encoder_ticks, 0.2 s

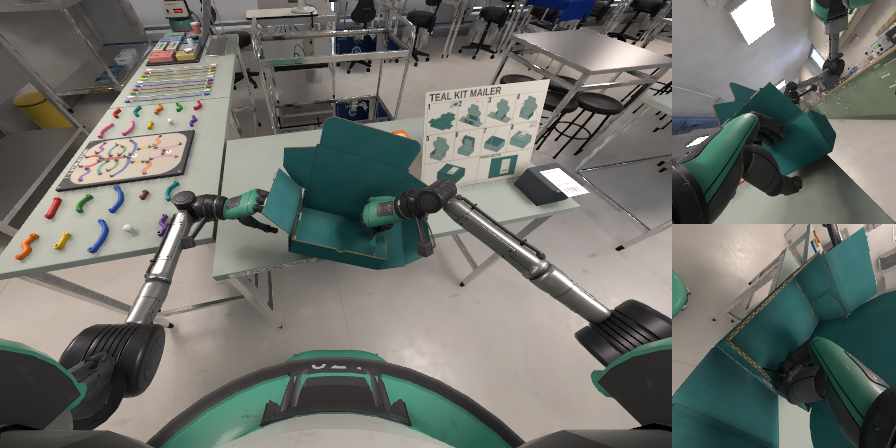R joints 28 41 -42 106 58 -60 -51, 461 -109 831, 31 -10 -94, 11 99 -7, 0, tips 18 38 124, 22 52 125, 4 47 122, -12 45 119, -27 48 108. L joints 21 20 -1 70 106 -95 -93, 445 143 878, 0 -77 -64, 0 64 -77, 63, tips 15 -7 124, 22 -85 125, 4 -86 125, -13 -87 122, -28 -89 109. Torso joints 298. Base. Head 0 50. Camera 104 2 1344, 59 0 -81, 0 -100 0
2365,2514,1575,3253,2706,1366,1463,0,18,38,124,22,52,125,4,47,122,-12,45,119,-27,48,108,2285,2271,2032,2847,3255,964,993,63,15,-7,124,22,-85,125,4,-86,125,-13,-87,122,-28,-89,109,298,0,0,2048,2047,2617

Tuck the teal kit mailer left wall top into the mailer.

2364,2509,1569,3238,2712,1368,1453,0,20,76,104,19,32,115,5,42,120,-12,45,119,-27,48,108,2334,2259,1975,2834,3215,951,1013,67,15,-6,125,21,-89,125,4,-88,125,-13,-87,122,-28,-89,109,297,0,0,2048,2047,2617
